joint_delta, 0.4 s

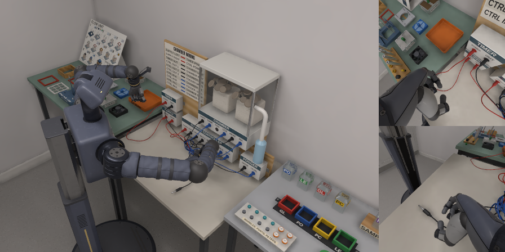R joints 81 32 -104 79 -58 82 116, 441 -150 865, -35 -33 -88, -41 90 -17, 9, tips 18 30 107, 18 64 108, 7 44 74, -10 40 66, -21 39 60. L joints 112 82 -99 127 -90 98 -40, 409 337 1057, 18 -50 -85, 0 -86 51, 9, tips 18 -30 106, 18 -64 108, 6 -44 74, -10 -40 66, -21 -39 60. Torso joints 703. Base. Camera -143 -1208 2133, 39 69 -61, 88 -48 1

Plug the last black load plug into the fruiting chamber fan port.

R435588534534561408514499t500500500i499500500m500500500r500501500l500500499 L500500500499500500500499t500500500i500501500m499500500r500500500l500500500 B500500500
